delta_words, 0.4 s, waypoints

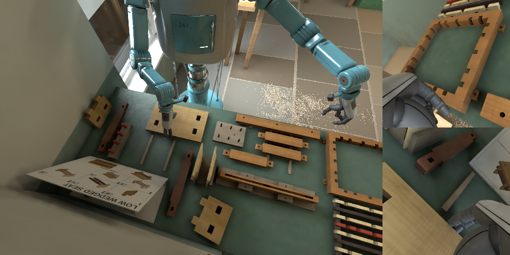R -137 821 421, 7 95 29, -24 30 -92, 96, tips 15 -12 123, 21 108 123, 4 108 125. L 599 752 402, -15 98 14, -71 -21 67, 29, tips 15 -17 124, 15 -77 125, 6 -43 75. Base. Camera 860, -4 90 44, 100 5 0

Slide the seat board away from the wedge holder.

R right 10 away 40 ccw 1i500497501m500498500 L away 1 open 1t500500500i500499500m500500500 B500500500
